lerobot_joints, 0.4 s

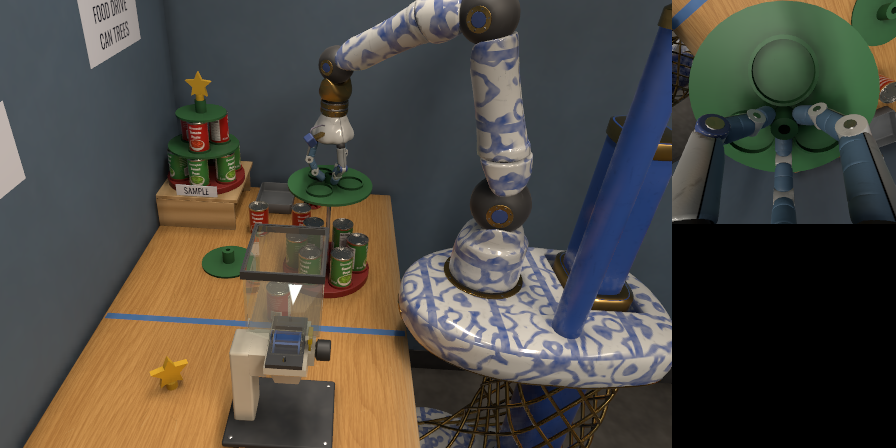R joints 15 9 -18 112 3 59 26, 387 -201 273, 0 0 -100, 49 -87 0, 21, tips 0 -18 146, 16 9 146, -16 9 145. Torso joints 574. Base. Camera 375 856 797, -1 -85 -53, -100 -2 5
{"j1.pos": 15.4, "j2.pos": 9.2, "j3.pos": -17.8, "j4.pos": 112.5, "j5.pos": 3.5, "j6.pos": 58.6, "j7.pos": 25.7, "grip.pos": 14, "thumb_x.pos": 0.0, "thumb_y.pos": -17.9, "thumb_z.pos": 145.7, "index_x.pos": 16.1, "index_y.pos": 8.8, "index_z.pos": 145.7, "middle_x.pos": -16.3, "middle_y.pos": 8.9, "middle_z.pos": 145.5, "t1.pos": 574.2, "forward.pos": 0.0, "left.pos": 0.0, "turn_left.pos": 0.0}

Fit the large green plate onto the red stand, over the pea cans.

{"j1.pos": 15.5, "j2.pos": 9.9, "j3.pos": -17.8, "j4.pos": 113.4, "j5.pos": 3.8, "j6.pos": 57.0, "j7.pos": 25.4, "grip.pos": 4, "thumb_x.pos": 0.0, "thumb_y.pos": -7.1, "thumb_z.pos": 140.6, "index_x.pos": 2.2, "index_y.pos": 1.6, "index_z.pos": 138.6, "middle_x.pos": -2.1, "middle_y.pos": 0.8, "middle_z.pos": 137.5, "t1.pos": 574.3, "forward.pos": 0.1, "left.pos": -0.1, "turn_left.pos": 0.0}
